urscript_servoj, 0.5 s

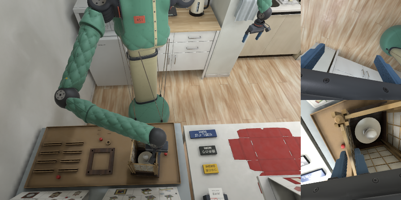R joints 62 33 -76 91 67 -88 -107, 813 -113 236, 0 0 -100, -31 -95 0, 18. L joints 26 127 -91 114 115 -28 -29, 150 848 316, 0 0 -100, 0 -100 0, 110. Torso joints 944. Base. Camera 1086 -187 1146, -56 11 -82, 24 97 -3
servoj([1.0854, 0.5756, -1.3312, 1.5804, 1.1634, -1.5311, -1.8608]) # right
rq_move(214) # right
servoj([0.4485, 2.2215, -1.5834, 1.9948, 2.0126, -0.4855, -0.5007]) # left
rq_move(0) # left
set_torso([0.944])
set_base([0.000, 0.000, 0.0000])

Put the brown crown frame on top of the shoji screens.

servoj([1.1169, 0.6063, -1.3049, 1.6306, 1.1981, -1.5820, -1.8520]) # right
rq_move(130) # right
set_base([0.000, 0.000, 0.0002])
